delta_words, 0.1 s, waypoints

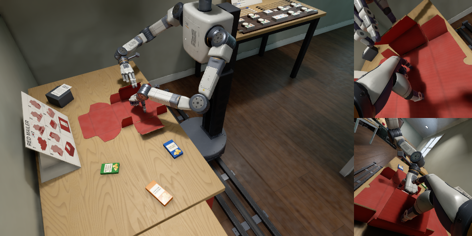R -291 910 1213, 18 89 -43, 34 -46 -82, 96, tips 15 -11 123, 24 102 126, 6 106 125, -10 40 66, -22 39 60. L -253 1025 1125, -1 100 0, 69 1 -72, 57, tips 16 3 124, 15 -93 126, 7 -44 67, -10 -41 60, -22 -40 54. Base. Camera 1041, -1 71 71, 100 1 0

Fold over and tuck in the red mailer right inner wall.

R right 2 down 1 near 8 tipaway 0t501503501i500504499m500500500r500500500l500500500 L right 2 down 13 near 3 tipright 1 close 14t499495501i500502500m499500499r500499499l500500500 B500500500
